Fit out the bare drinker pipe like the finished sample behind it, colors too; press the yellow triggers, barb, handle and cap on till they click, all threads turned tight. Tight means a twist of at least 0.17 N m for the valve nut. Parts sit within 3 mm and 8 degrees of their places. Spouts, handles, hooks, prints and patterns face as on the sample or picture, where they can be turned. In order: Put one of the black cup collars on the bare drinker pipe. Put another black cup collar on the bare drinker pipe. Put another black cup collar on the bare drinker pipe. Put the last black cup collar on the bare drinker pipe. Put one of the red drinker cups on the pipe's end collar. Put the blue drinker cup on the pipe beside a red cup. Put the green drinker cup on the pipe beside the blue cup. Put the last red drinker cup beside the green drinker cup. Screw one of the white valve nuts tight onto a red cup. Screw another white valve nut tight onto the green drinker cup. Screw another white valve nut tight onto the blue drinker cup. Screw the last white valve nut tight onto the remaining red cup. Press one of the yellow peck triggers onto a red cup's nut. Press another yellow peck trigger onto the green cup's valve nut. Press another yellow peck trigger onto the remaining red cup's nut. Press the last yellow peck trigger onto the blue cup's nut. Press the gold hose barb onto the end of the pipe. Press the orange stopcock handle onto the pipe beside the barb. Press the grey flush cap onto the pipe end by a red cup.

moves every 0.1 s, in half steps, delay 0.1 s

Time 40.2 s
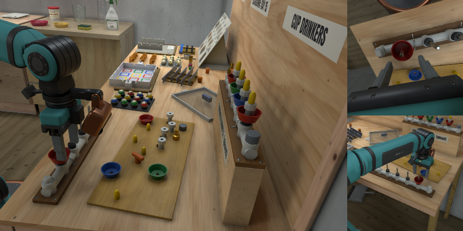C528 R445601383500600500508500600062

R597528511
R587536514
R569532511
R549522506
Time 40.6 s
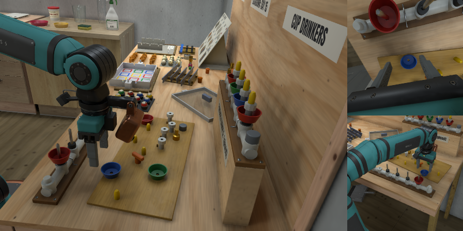C528 R462606385499600500508500600067

R524510504
hold
hold
hold
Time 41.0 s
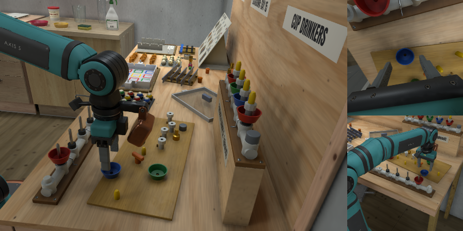C528 R467608386500600500507500600067

hold
R500508500
R500520500
R498534500
R498540500
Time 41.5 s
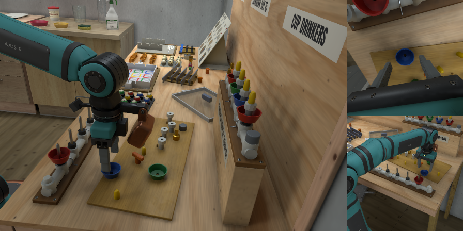C528 R467610386500600500507500600067

R498536500
R498526500
R498512500
R498502500
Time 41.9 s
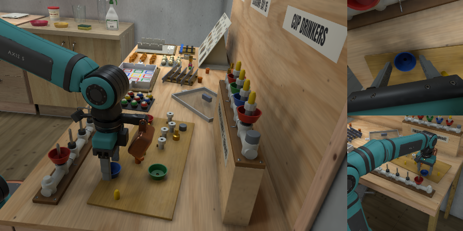C528 R467617385500600500508500600067

hold
R498498500500500500482
hold
hold
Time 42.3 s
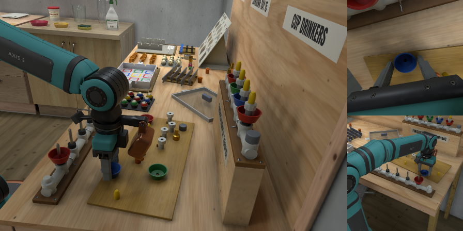C528 R467618385500600500508500600051

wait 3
R498482500
R496464502
R486436507500494498500
R473420514500486500500
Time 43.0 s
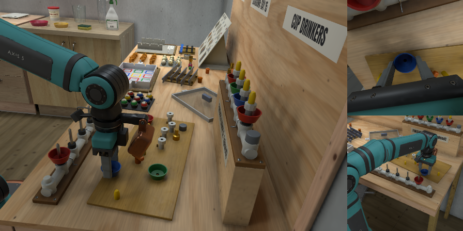C528 R467615385500600500508500600051

R453410523500470500500
R437414532500458500500
R422424541500450500500
R414436545500448500500
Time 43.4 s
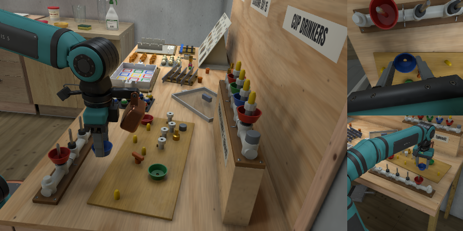C528 R460600389500600500491500600051

R411454546500450500500
R412470543500454500500
R426488536502462501500
R448500525502474501500
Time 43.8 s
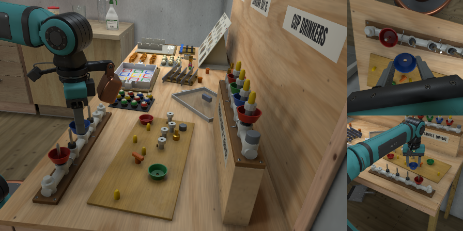C528 R444591397501600500460501592051

R472504515502486501500
hold
hold
R498498499
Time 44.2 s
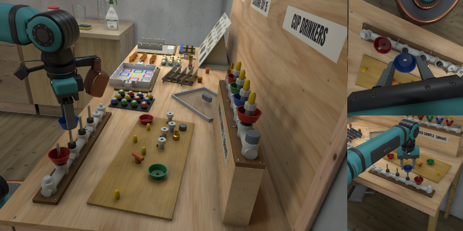C528 R438591401500600500449500586051

hold
hold
hold
R496508500
R496516500
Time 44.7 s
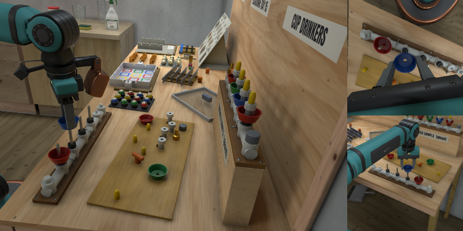C528 R438591401500600501449500586051

R496526500
R497532501
R499544502
R497552501
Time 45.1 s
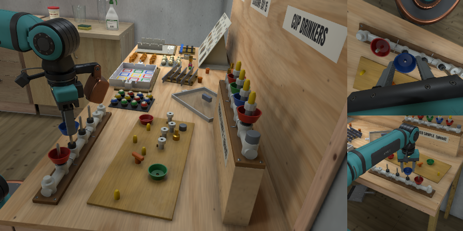C528 R437597401500600501449500586051

R497548501
R497534501500500500511
R497518501
hold
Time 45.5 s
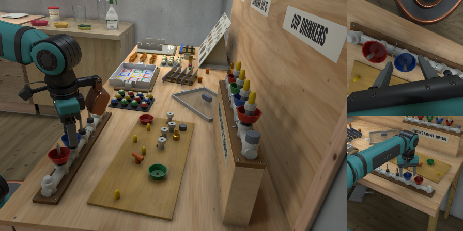C528 R437605401500600501449500586062

R498500499
hold
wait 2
R500478500
R508462498
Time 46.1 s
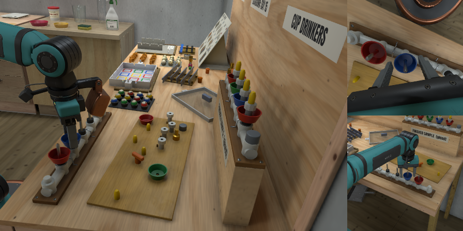C528 R437606401500600501449500586062

R540454491500506500500
R578466481500512500500
R610486474500522500500
R621504470500530500505
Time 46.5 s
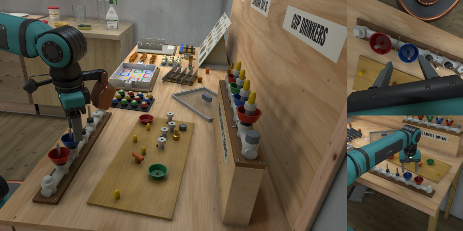C528 R444599399500600501452500588062

R623516470500536500500
R622524470498540499500
R621526472498542499500
R621528473498540499500
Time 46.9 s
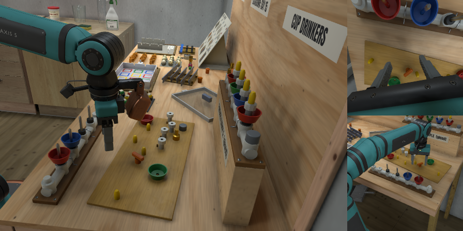C528 R467601394500600501472499596067

R619528473500540498500
R611526474500536498500
R590520478500530498500
R564512486500522498500
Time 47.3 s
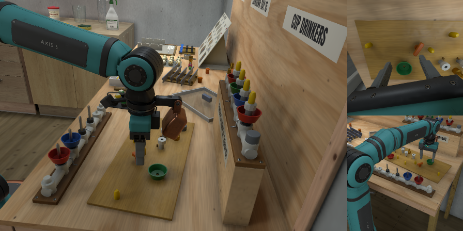C528 R489607388500600501497499600067

R534504491
hold
R500498500498502500500
hold
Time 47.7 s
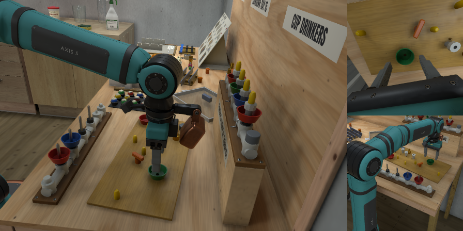C528 R498608386500600501507499600067

R498498502500500500500
R498500500
R498508500
R498520500
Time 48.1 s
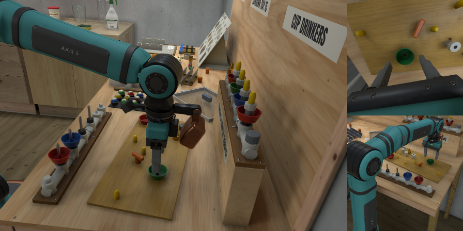C528 R498609386500600500508500600067

R500532502
R500538502
R498536502
R498526500
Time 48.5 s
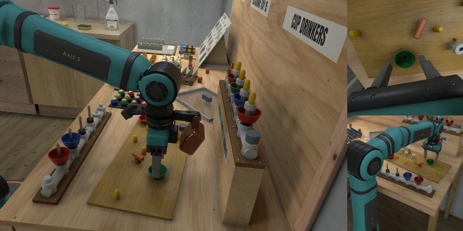C528 R498614386500600500508500600067

R498512500
R498504500
hold
R498498500500500500482
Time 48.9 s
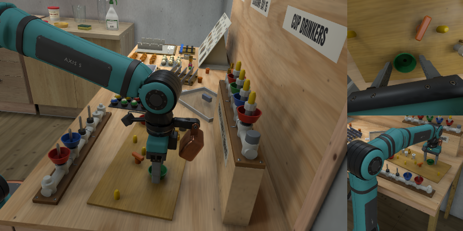C528 R498618386500600500508500600067

hold
hold
hold
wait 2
R498480502
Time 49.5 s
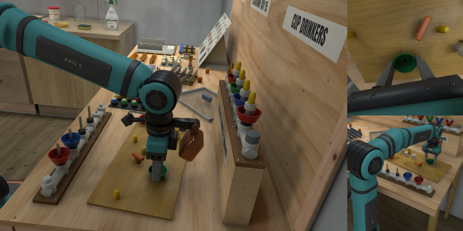C528 R498618386500600500508500600052

R494458504
R473434514500496500500
R450422526500492500500
R423424541500484500500
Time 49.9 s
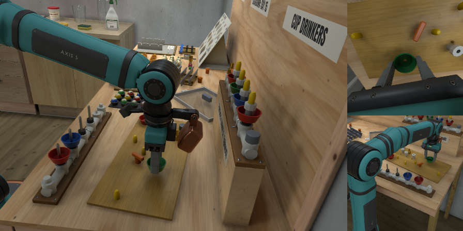C528 R496610388500600501506499600052

R409436551500478500500
R397448555500472500500
R393456557500468500500
R392462558500466500500
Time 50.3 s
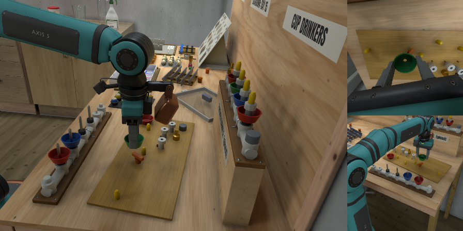C528 R479599397500600500492500600052

R391468558500464500500
R391472558500464500500
R390476559500464500500
R391482558502466501500
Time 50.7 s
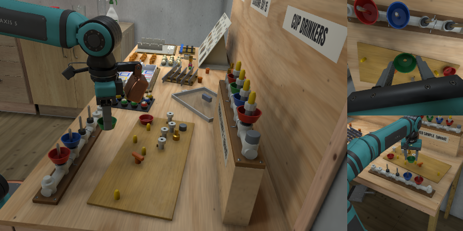C528 R459593408501600500469501595052

R398488555502468501500
R416492545501476503500
R440496533501482503500
R468500517502490501500
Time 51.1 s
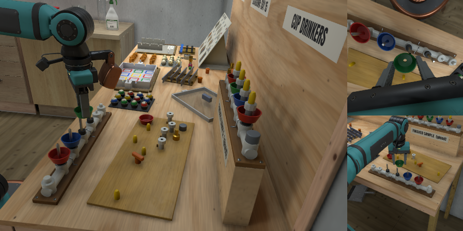C528 R441591417500600500452500588052

R487500506
R496498502500500500500
hold
hold
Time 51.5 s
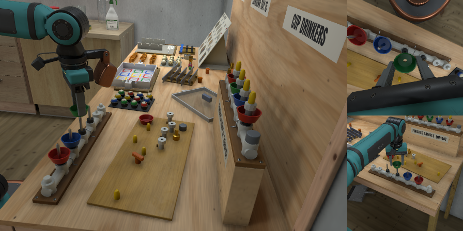C528 R439592418500600500449500586052

R497506498
R496516500
R496526500
R497534501
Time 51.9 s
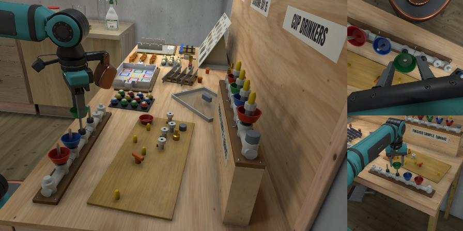C528 R439594418500600500449500586052

R498544499
R498552499
R497548501
R497534501500500500510
